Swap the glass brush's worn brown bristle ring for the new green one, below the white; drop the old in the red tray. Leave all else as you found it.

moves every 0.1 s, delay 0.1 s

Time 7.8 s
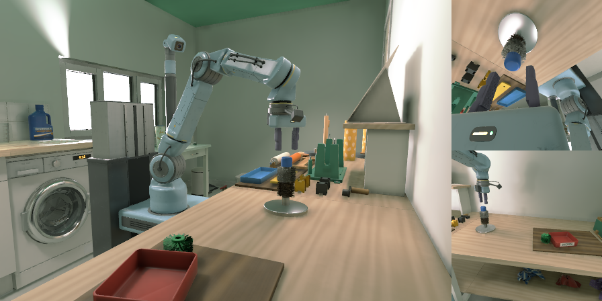C507 R541528444500600500411500454046e485459501

R507526507e514506506
R506521504e514506506
R503512501
R501504501500500500463
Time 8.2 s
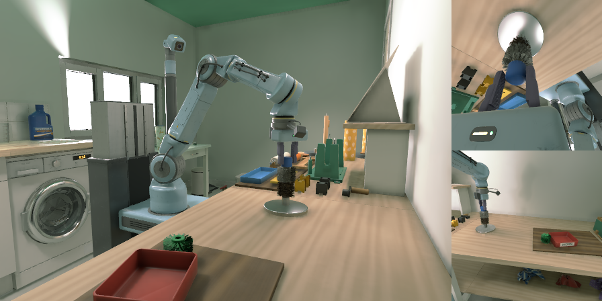C507 R543536445500600500412500453036e490461504

hold
hold
hold
hold
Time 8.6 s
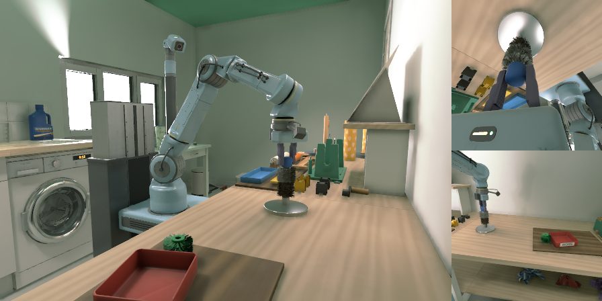C507 R543536446500600500412500453031e490461504

hold
R503501498501477500500
R505502496501454500500
R506502496500447500500
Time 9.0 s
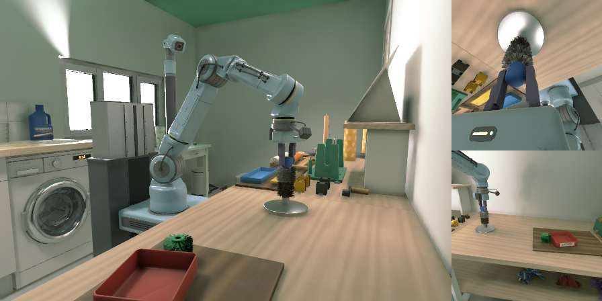C507 R543536444500600500432500427031e490461501

R507501497500446500500
R508501499500446500500
R508500500500446500500
R508500501500446500500
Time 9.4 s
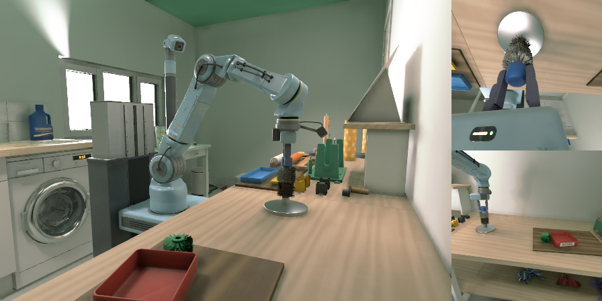C507 R546536443500600500508500400031e488462496

R508500503500446500500
R507500504500445500500
R506500506500445501500
R505500506500446501500
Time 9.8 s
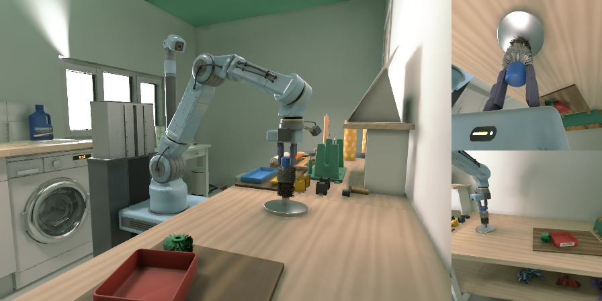C507 R549536445500600500578500438031e487462493

R504500507500445500500
R502499508500445500500
R501499508500446501500
R500499508500446501500
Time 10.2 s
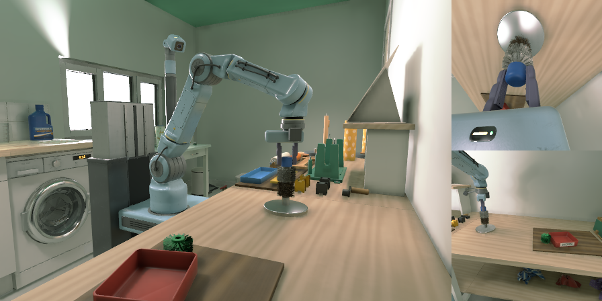C507 R550536448500600500599500516031e484461491

R498499507500447501500
R497499506500446500500
R496499505499446500500
R495499504499447501500e489498493
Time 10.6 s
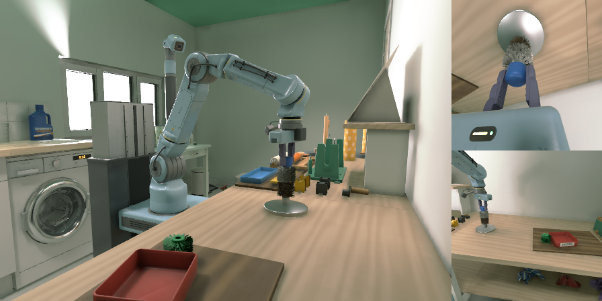C507 R548536450500600501557499582031e480460489

R495499503499448501500
R494499501499448500500
R494499500499448500500
R494499499499447500500
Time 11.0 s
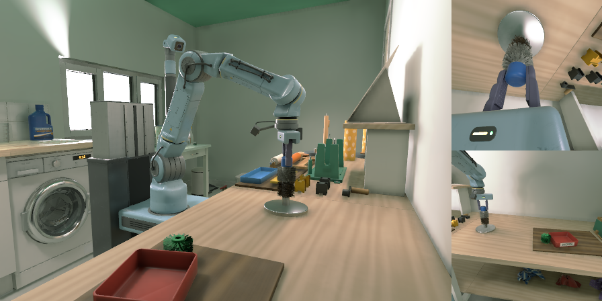C507 R545536451500600501481499598031e476459486

R495499498499449500500
R495499497499448500500
R496499496499447500500
R498499495499448500500
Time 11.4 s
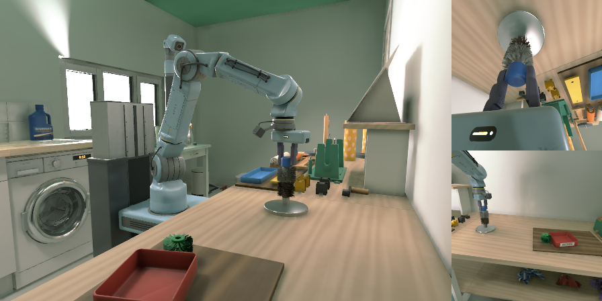C507 R543536449500600501417499556031e473459483

R499499494499448500500
R500499494500448500500
R501499494500448500500
R502499494500449500500
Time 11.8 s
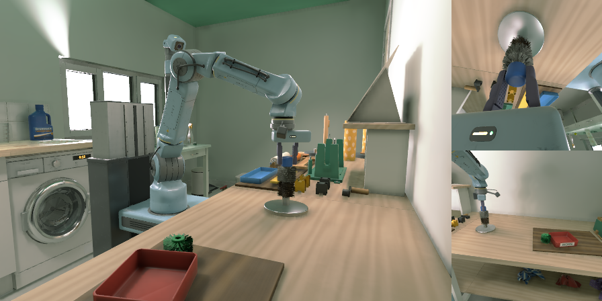C507 R542536447500600500402500481031e471461478

R504499494500450500500
R503499497500467500500
R502499499500487500500e498502494
R501499500500497500500
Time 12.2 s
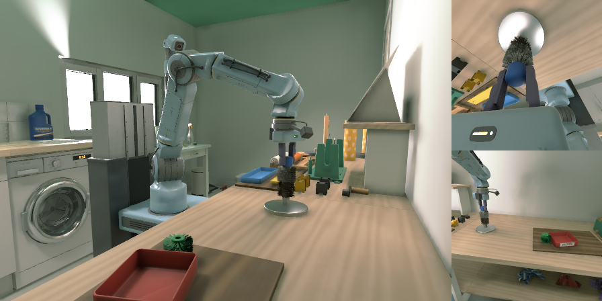C507 R543536445500600500423500436031e470462474

hold
R501499501499500500511
hold
hold
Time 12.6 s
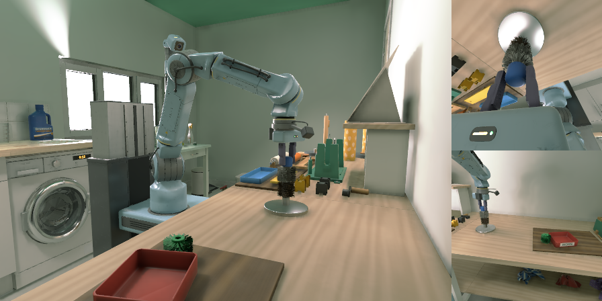C507 R543536445500600500424500435042e470462474

hold
R501499501500501500500
R499499500500505500500
R497499500500510500500
R496500502500525500500
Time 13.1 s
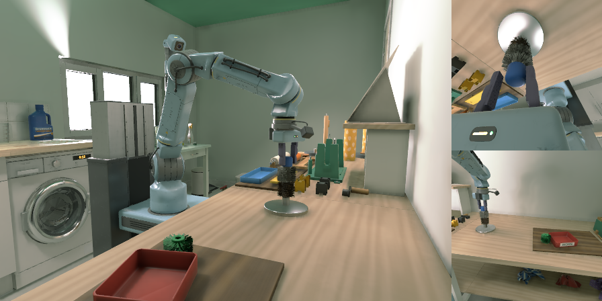C507 R543536445500600500421500439042e469462475

R496500505501541499500
R497500508500549499500
R499500508500550500500
R501500508500550500500
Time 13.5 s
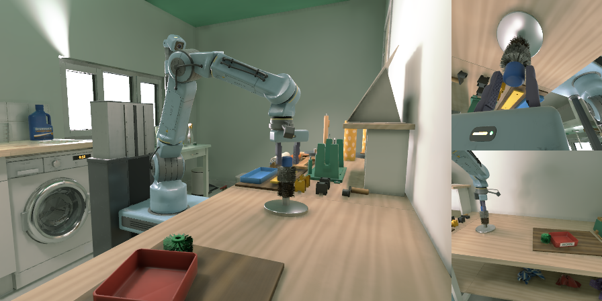C507 R541536447500600500400500496042e470460480

R502500508500551500500
R503500508500551499500
R506500507500550499500
R507499506500550500500
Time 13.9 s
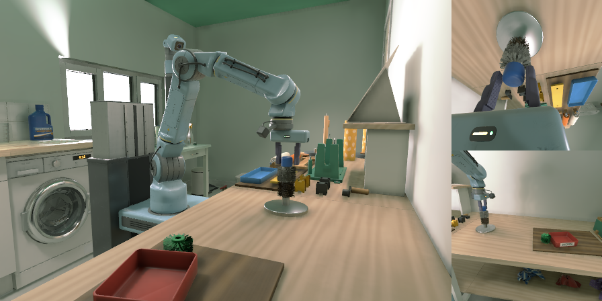C507 R542536451500600500426500567042e473459485

R508500504500550500500
R508500502500550500500
R508500501500550500500
R509500499500552500500
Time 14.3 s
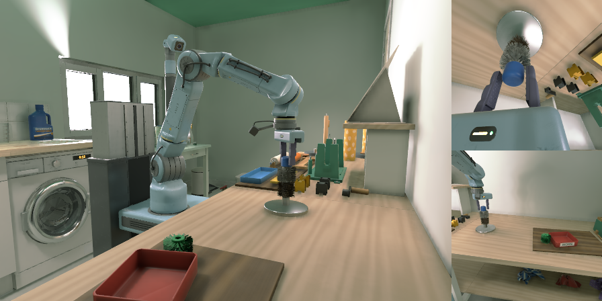C507 R546536452500600500493500600042e477459488

R508500498500552499500
R508501496500553500500
R507500495500553500500
R506500493500553500500
